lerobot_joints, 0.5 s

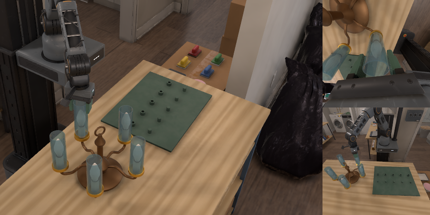R joints 40 28 97 0 55 31, 425 -307 237, 0 0 -100, -94 -33 0, 52. Torso joints 588. Base. Camera 1191 -1239 1259, -33 69 -64, 87 49 9
{"j1.pos": 40.1, "j2.pos": 28.5, "j3.pos": 96.8, "j4.pos": 0.0, "j5.pos": 54.6, "j6.pos": 30.8, "grip.pos": 55, "t1.pos": 587.6, "forward.pos": 0.0, "left.pos": 0.0, "turn_left.pos": 0.0}

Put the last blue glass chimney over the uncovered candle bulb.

{"j1.pos": 40.0, "j2.pos": 29.5, "j3.pos": 97.7, "j4.pos": 0.0, "j5.pos": 52.7, "j6.pos": 30.9, "grip.pos": 50, "t1.pos": 587.7, "forward.pos": 0.2, "left.pos": 0.0, "turn_left.pos": 0.0}
